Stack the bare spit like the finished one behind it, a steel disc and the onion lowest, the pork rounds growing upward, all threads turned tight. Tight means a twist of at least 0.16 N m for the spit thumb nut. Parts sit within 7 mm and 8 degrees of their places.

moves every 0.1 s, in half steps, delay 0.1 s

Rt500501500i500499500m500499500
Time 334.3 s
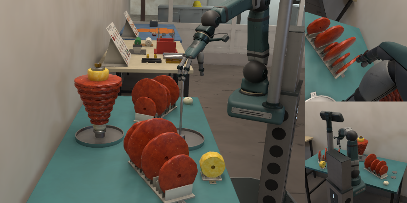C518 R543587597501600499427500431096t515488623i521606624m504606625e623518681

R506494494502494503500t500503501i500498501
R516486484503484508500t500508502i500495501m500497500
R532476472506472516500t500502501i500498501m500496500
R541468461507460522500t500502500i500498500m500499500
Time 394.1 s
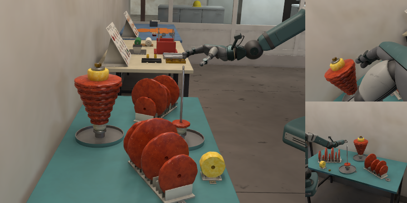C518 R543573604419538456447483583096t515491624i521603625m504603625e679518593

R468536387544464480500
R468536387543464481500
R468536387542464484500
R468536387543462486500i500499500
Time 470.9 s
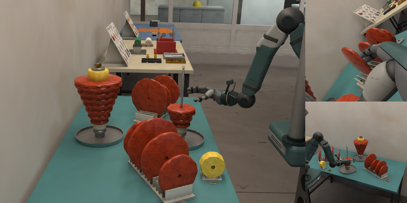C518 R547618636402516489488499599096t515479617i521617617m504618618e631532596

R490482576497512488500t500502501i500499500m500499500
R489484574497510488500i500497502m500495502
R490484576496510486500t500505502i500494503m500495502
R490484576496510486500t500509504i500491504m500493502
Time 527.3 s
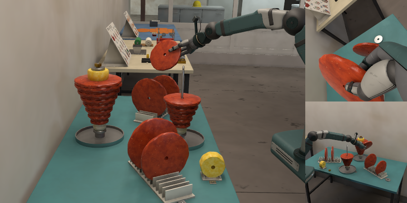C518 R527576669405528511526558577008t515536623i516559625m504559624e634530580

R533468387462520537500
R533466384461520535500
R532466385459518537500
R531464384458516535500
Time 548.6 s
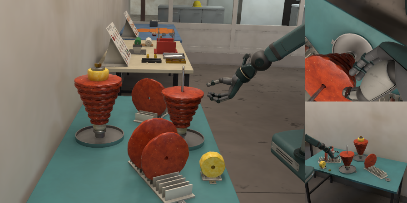C518 R563602604406517530521597512026t515526624i522566625m504567625e670518548

R460498443528454488500
R457498442529452490500
R457496439529452490500
R456498438531452492500
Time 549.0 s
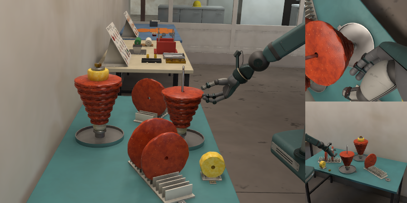C518 R555602592402522503521590538026t515526624i521567625m504567625e669518549

R456498438531452492500
R455498439531452492500i500501500
R455496439532454493500
R455496436532454493500
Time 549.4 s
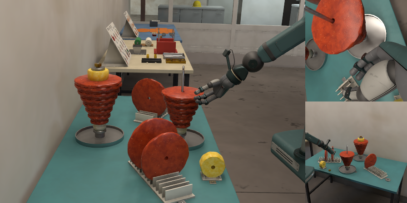C518 R546602579408530476510578562026t515526624i521567625m504567625e665518550

R455496436533454495500
R455496436533454495500
R454498434533454495500
R454496434531454496500
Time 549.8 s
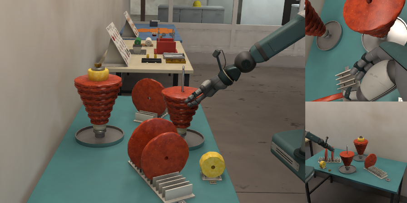C518 R536602564423544454486559580027t515526624i521568625m504567625e657518552

R453496433532454498500
R453496433533454499500t500499500m500501500
R453496433533454499500
R453496433533456499500
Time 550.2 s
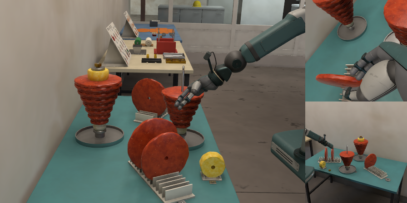C518 R528602552438555444463542583027t515526624i521568625m504568625e651519551

R453496433533454499500
R454496430533454502500
R455496432533456502500
R456496433531458503500
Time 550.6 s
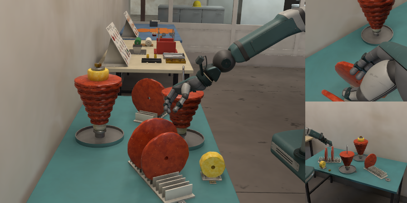C518 R518602537459571443435521573028t515525624i521568625m504568625e640522549

R463496445524466503500
R476496461518476502500
R488498479509486503500
hold
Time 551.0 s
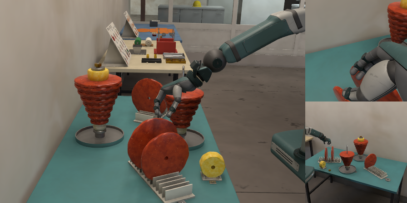C518 R513601529468578446422511562028t515525624i521568625m504568625e635524548

R501500497500500500500
hold
hold
B499500499
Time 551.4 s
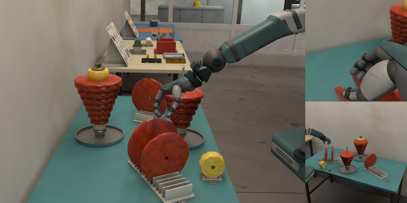C518 R513601529468578446422510561028t515525624i521568625m504568625e635524548

B493500493
B480500481
B465501467
R501500497 B453502454
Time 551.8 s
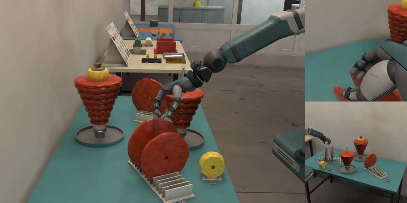C518 R513601529467578447424511564028t515525624i521568625m504568625e635524545

R501500502 B443503445
B438503441
B435504439
B436504440
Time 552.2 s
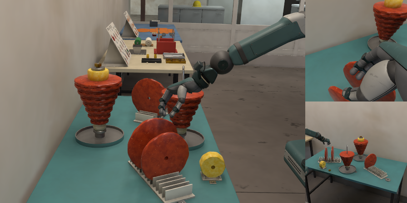C518 R517601530458578454437510577028t515525624i521568625m504568625e640524523

R499500503 B441503444
B450502454
B462501464
B476501477
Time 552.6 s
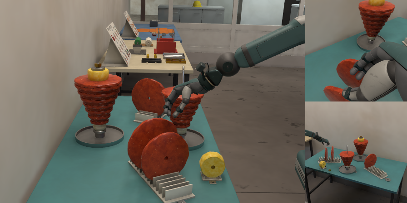C518 R520601530452578461448510585028t515525624i521568625m504568625e641524506

R500500500 B490500490
R500500500
hold
hold
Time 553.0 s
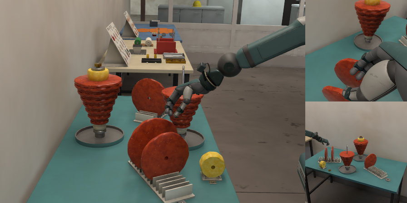C518 R521601530451578461449510586028t515525624i521568625m504568625e641524504

hold
hold
R500524500
R500550500
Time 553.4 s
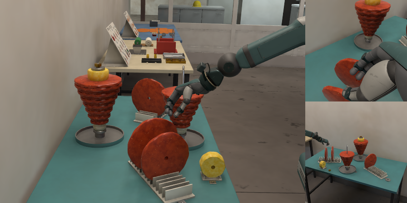C518 R521601530451578461449510586028t515525624i521568625m504568625e641524504

R500580500
R502594499
R502598499
R500588500t500501500i500499500
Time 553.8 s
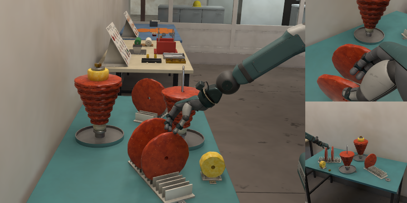C518 R521618530451578461449511585028t515525624i521568625m504568625e635527506

R501568502t501505499i500497499m500499499
R503550501t500502500i500498500m500497500
R501534502t501504499i500498499m500499500
R500526500t501508498i500495499m500498500
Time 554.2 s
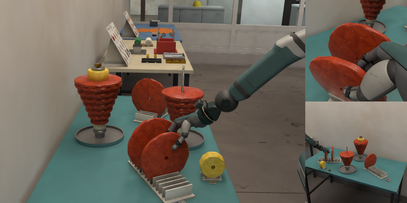C518 R521631530451578461449510586023t515528624i521566625m504567625e628531508

R500514500t500499500i500501500m500501500
Rt500501500i500499500m500499500
Rt499495501i500503501
R501500502t500502501i500498501m500496500
Ri500497501m500496501
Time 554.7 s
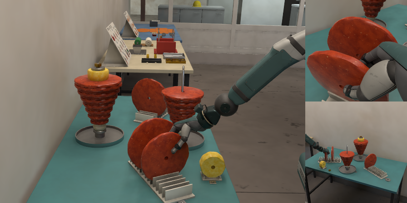C518 R521634530451578461449510586020t515530624i521565625m504566625e626532509

Ri500496500m500496500
Rt500504500i500494500m500495500
Rt500505500i500494500m500494500
Ri500495500
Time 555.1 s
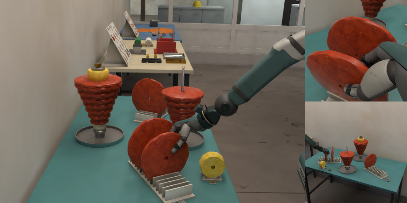C518 R521634530451578461449510586014t516532624i521561626m504561625e626532509

Rt500505498i500496498m500498499
Rt501518493i500489495m501496497
Rt503529487i499482492m501492495
Rt503531486i499480491m501490495
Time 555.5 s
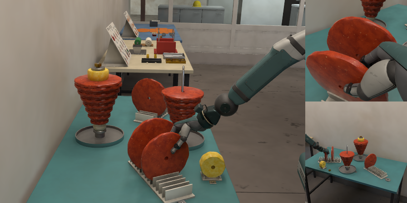C518 R521634530451578461449510586010t516534624i521558625m504559625e626532509

hold
Ri498480491
hold
hold
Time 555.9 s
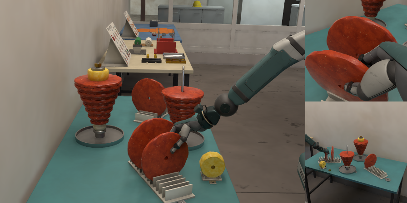C518 R521634531451578461449511586008t516535624i524557625m505558625e626532509

hold
hold
R499498496
hold
R501498497
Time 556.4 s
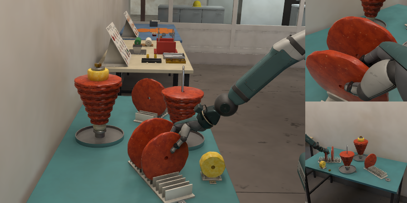C518 R521634530451578461449510586008t516535624i522558625m505558625e626532509

hold
hold
R501470497
R501438497t504530486
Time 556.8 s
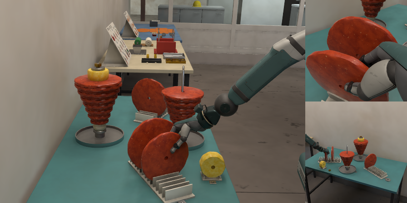C518 R521634530451578461449511586008t516535624i522558625m505558625e626532509

R501398497
R502378499
R502364503497504499500
R503364512492508498500
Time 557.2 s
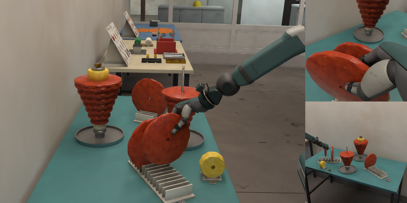C518 R521610531451578461450511586008t516536624i522558625m505559625e638525505

R509376528482520495500
R514394546473532492500
R517424558469540489500
R518448563467544491500
